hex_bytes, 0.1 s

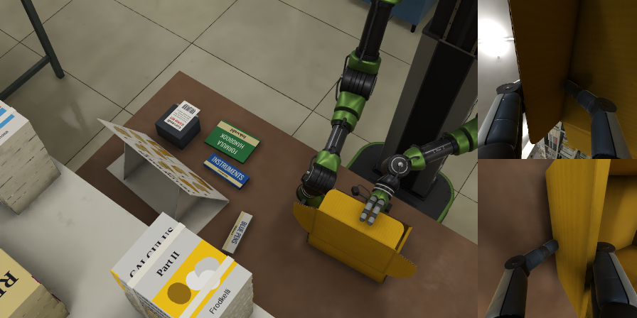R 217 1705 815, 33 92 -21, 78 -39 -49, 3, tips 0 -6 142, 12 15 145, -12 14 146. L 309 1461 675, -47 -41 -78, -21 91 -35, 18, tips 0 17 145, 12 -18 146, -12 -18 146. Base. Camera 1730, -3 85 52, 100 3 0

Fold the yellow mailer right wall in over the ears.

800800800800800800FFF8008008008008008008008008008127F480B783812801D818008008008008008008007E17FD800800800
